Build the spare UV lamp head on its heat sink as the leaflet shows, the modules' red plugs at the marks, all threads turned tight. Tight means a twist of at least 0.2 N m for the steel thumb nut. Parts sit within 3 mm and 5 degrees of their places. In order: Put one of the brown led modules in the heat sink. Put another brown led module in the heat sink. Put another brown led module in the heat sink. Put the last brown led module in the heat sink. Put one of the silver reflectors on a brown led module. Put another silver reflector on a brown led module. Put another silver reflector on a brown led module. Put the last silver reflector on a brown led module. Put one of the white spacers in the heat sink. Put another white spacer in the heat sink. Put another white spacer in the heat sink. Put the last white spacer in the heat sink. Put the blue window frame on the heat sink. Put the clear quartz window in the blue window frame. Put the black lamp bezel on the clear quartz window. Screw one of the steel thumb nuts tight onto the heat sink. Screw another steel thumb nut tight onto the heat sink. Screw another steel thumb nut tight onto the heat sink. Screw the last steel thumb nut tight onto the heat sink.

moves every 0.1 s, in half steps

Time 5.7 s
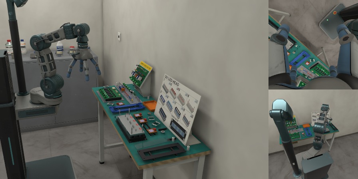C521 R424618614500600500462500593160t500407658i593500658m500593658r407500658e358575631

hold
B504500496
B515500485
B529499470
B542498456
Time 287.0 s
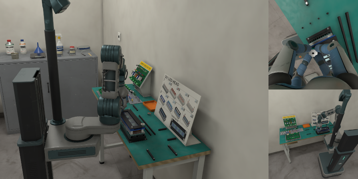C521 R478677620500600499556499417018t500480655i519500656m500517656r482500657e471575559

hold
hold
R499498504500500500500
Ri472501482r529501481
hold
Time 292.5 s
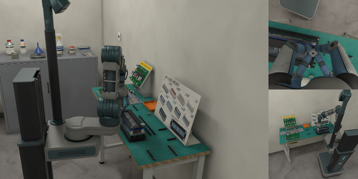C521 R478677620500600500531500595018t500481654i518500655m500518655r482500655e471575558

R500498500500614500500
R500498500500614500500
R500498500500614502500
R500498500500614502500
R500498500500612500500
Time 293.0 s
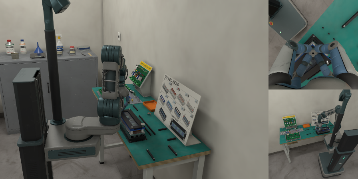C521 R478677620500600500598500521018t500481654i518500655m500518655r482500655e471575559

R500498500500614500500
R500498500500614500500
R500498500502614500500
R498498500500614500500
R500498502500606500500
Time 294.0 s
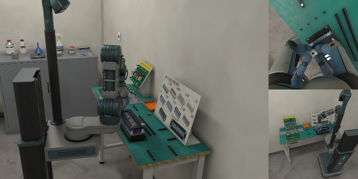C521 R478677620500600500552500415018t500481654i518500655m500518655r482500655e471574559

R500498502500482500500t500499500i499500500m500499500r499500500
R500498502502444500500t500498500i502500500m500502500r498500500
R500498500502404500500t500496500i504500500m500504500r496500500
R500498500500386500500
R500500500500384498500
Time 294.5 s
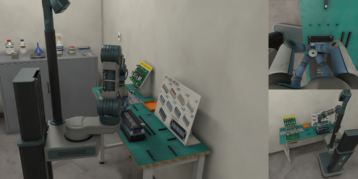C521 R478677620500600500595500468026t500477654i522500655m500522655r477500655e471574558

R500500500500384498500t500501500
R500500498498384500500t500500501i503500500m500503500r498500500
R500500500498384500500t500497502i504500501m500505501r496500501
R500500500500384500500t500495502i505500502m500505502r495500502
R500500500500384500500t500495502i504500502m500504502
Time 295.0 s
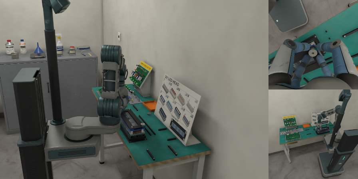C521 R478677620500600500574500567034t500473656i527500656m500527656r473500657e471575559

R500500498500384500500i503500501m500503501r497500501
R500500500500384500500
R500500500500384500500t500499500
R500500500500384498500
R500500500500384498500
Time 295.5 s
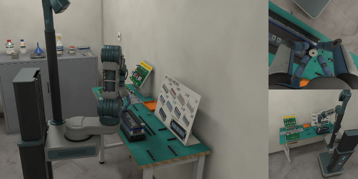C521 R478677620500600500477500597039t500471657i529500657m500529657r471500657e471575558

R500500500500384500500
R500500500500384500500
R500500500500384498500
R500500500500384498500
R500500500500384500500
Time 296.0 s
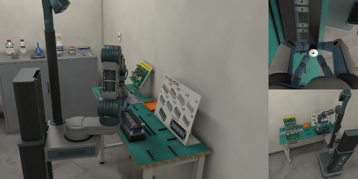C521 R478677620500600500404500527039t500471657i529500657m500529657r471500657e471575558

R500500500500384500500
R500500498500384498500
R500500500500384498500
R500500500500384500500
R500500500500392500500
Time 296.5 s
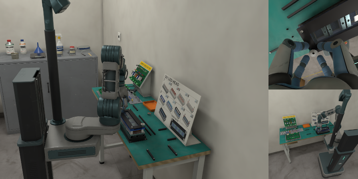C521 R478677620500600500429500430039t500471657i529500657m500529657r471500657e471575559

R500498500500432500500
R500500500500474500500
R500500500
hold
hold
R500500500500502500500t500504500i496500500m500496500r504500500
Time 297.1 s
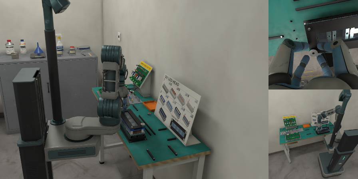C521 R478677620500600500445500417039t500471657i529500657m500529657r471500657e471575558

R500500500500506500500
R500500500500518500500t500504500m500496500r504500500
R500500500500536500500t500504500i496500500m500496500r504500500
R500500500500568500500t500504500i496500500m500496500r504500500
R500500500500596500500t500504500i496500500m500496500r504500500
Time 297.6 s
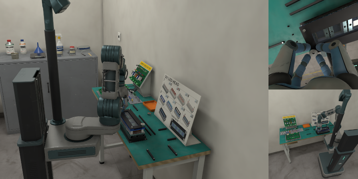C521 R478677620500600500424500435027t500477657i523500657m500523657r477500657e471575559

R500500500500610500500t500504500i496500500m500496500r504500500
R500500498500614500500t500504500i496500500m500496500r504500500
R500500500500614500500t500499500i501500500m500501500r504500500
R500500500500614500500t500503499i496500498m500495498r505500498
R500500500500614500500t500511495i484500492m500484492r516500492e502502498
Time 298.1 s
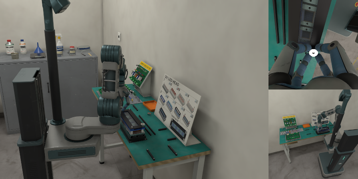C521 R478677620500600500405500532022t500480657i521500657m500521657r481500658e471575559

R500500498500614500500t500518490i473500484m500473484r525500484
R500500500500614502500t500520489i470500482m500471482r528500482
R500498500500614502500
R498498500500614500500t500518490
R498498500500614500500
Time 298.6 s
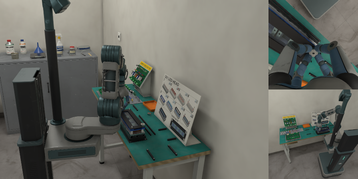C521 R478677620500600500480500598017t500482656i519500656m500519656r482500656e471575559

R498498500500614500500
R500498500502614500500
R500498502502614500500
R500498502500614502500
R500498502500614502500
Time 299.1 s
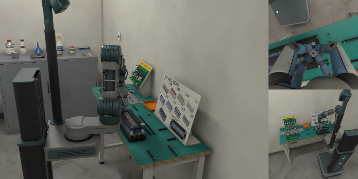C521 R478677620500600500574500567017t500482656i519500656m500519656r482500656e471574559

R500498502502614500500
R500498502502614500500e503504496
R500498502500614500500
R500498502502614500500
R500498502500614500500
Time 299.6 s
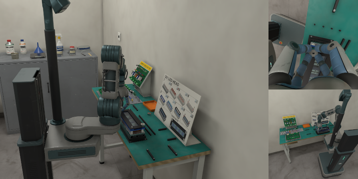C521 R478677620500600499595500470017t500482656i519500656m500519656r482500656e471575559

R500498502502614500500
R502498502502606500500
R502498500502568500500
hold
R500498500500504500500
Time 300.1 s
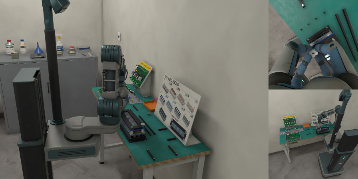C521 R478677620500600500553500415017t500482656i519500656m500519656r482500656e471574559

hold
hold
R502498500500494500500t500509495i485500492m500485492r515500492
R502498500500482500500t500499500i500500501m500500499r501500500
R500498500500444500500t500498500i502500500m500502500r498500500
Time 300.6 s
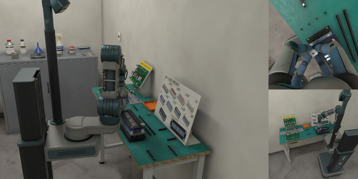C521 R478677620500600500557500418019t500481657i519500657m500519657r481500657e471574559

R500498500500406500500t500496500i504500500m500504500r496500500
R500500500500388500500
R500500500500384500500t500498500
R500500500500384500500
R500500500498384500500t500499500i501500500m500501500r499500500
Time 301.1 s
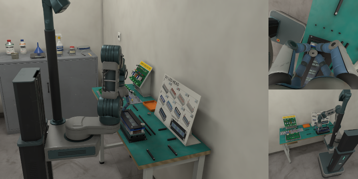C521 R478677620500600500600500500027t500477657i523500657m500523657r477500657e471574558

R500500500498384500500t500498500i501500500r498500500
R500500500500384500500t500498501i502500501m500502501
R500500500500384500500
R500500500500384500500r499500501
R500500500500384500500
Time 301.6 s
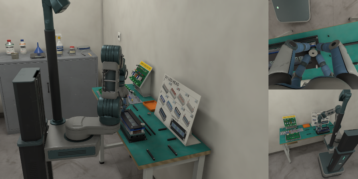C521 R478677620500600500549500587031t500475658i525500657m500525657r476500657e471575559

R500500498500384500500
R502500500500384498500r499500500
R502500500500384498500
R500500500500384500500
R500500500500384500500
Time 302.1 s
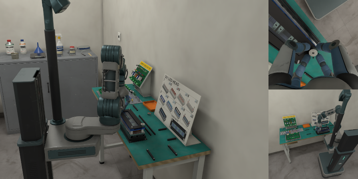C521 R478677620500600500448500585031t500475658i525500658m500525657r475500657e471575558

R500500500500384500500
R500500500500384498500
R500500500500384498500
R500500500500384500500
R500500500500384500500
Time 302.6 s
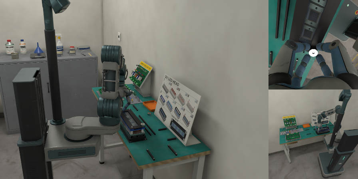C521 R478677620500600500400500496031t500475658i525500658m500525657r475500657e471575559

R500500500500384500500
R500500500500384500500
R500500500500392500500
R500500500502430500500
hold
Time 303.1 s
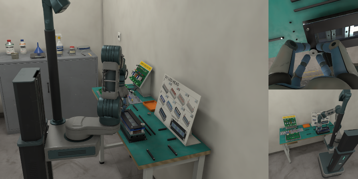C521 R478677620500600500444500417031t500475658i525500658m500525657r475500657e471575558

hold
hold
Rt500505500i495500500m500495500r505500500
R500500500500506500500
R500500500500520500500t500505500i495500500m500495500r505500500
R500500500500536500500t500505500i495500500m500495500r505500500
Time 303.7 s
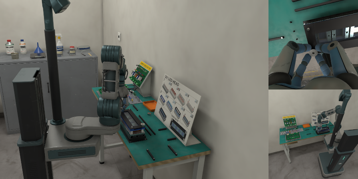C521 R478677620500600500440500420023t500480658i521500658m500521658r479500658e471575558

R500500500500568500500t500503500i499500500m500499500r505500500
R500500500500596500500t500504498i494500497m500494497r505500497
R500502500500610500500t500511494i483500491m500482491r516500491
R500502498500614500500t500518489i472500483m500472483r526500483
R498500500500614502500t500520488i469500480m500469480r529500481
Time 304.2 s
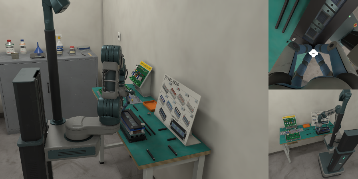C521 R478677620501600500400501491018t500482657i519500657m500519657r482500657e471575558

R498498500500614502500i470500482r529500482
R498498500500614500500t500519489i471500482m500470481e502506498
R498498500500614500500
R498498500500614500500r528500482
R498498500500614502500
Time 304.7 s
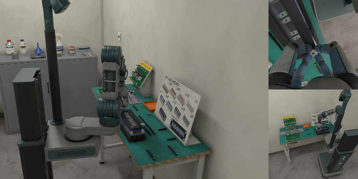C521 R478677620500600500442501581017t500483657i518500657m500519657r482500657e471575558

R500498500500614500500
R500498502502614500500
R500498502500614500500
R500498502500614502500
R500498502500614502500
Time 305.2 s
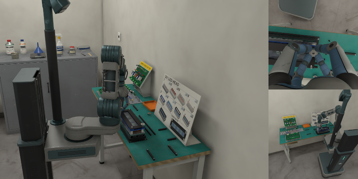C521 R478677620500600499540501592017t500483657i518500657m500519657r482500657e471575559

R500498502502614500500
R500498502500614500500
R500498502500616500500
R500498500500616500500
R500498500500616500500
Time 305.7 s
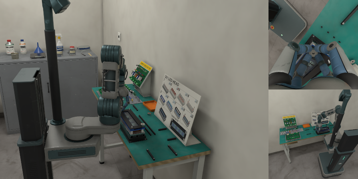C521 R478677620500600500599500512017t500483657i518500657m500519657r482500657e471575559

R502498500500616500500
R502498500500616500500
R500498500502618500500
R500498500502610500500
R500498500500570500500
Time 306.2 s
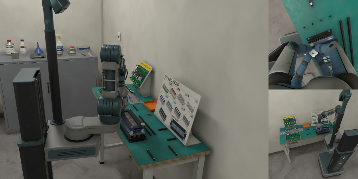C521 R478677620500600500563500422018t500482657i518500657m500519657r481500657e470574559

R500498500500530500500
hold
hold
R502500498500498500500t500514492i478500487m500475486r524500486
R502500498500484500500t500505498i492500496m500491496r508500496
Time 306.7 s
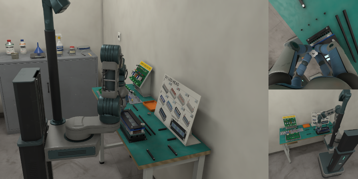C521 R478677620500600500555500416019t500482656i518500657m500520657r480500657e470574559

R502498498500446500500t500499500i501500500m500501500r499500500
R500500498500408500500t500497500i503500500m500503500r497500500
R500500498500386500500t500496500i504500500m500504500r497500500
R500500498500380500500r497500500
R500500500500380500500r499500500
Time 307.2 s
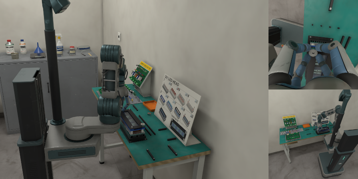C521 R478677620500600500598500481027t500478657i522500657m500524658r477500657e471574559

R500500500500380500500i501500500
R500500500500380500500t500499500i502500500r499500500
R500500500500380500500
R500500500500380500500t500499500i501500500
R500500500500380498500
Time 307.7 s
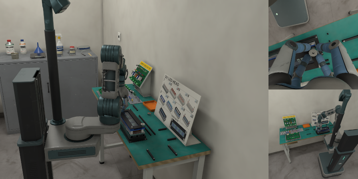C521 R478677620500600500561500579029t500476657i524500657m500525658r475500657e471574558

R500500500500380498500
R500500500500380500500
R500500500498380500500
R500500500500380498500t500499500
R500500500500380498500
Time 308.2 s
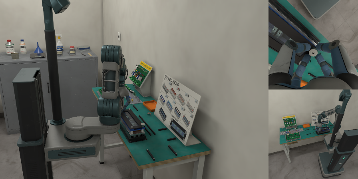C521 R478677620500600500458500591030t500476657i524500657m500525658r475500657e471575559

R500498498500380500500
R500498500500380500500
R500500500500380498500
R500500500500380498500
R500500500500380500500
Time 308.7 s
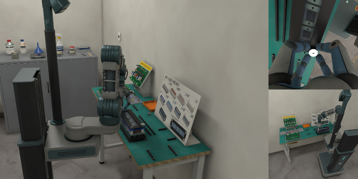C521 R478677620500600500400500503030t500475657i524500657m500525658r475500657e471575558

R500500500500380500500
R500500500500388500500
R500500500500428500500
hold
hold
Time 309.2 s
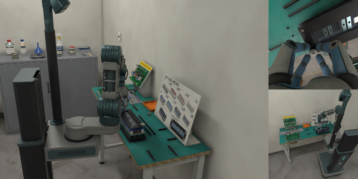C521 R478677620500600500425499434030t500475657i524500657m500525658r475500657e471575559

hold
Rt500504500i496500500m500495500r505500500
R500500500500506500500
R500500500500518500500t500504500i496500500m500495500r505500500
R500500500500536500500t500504500i496500500m500499500r505500500
R500500500500570500500t500499500i499500500m500498499r501500500
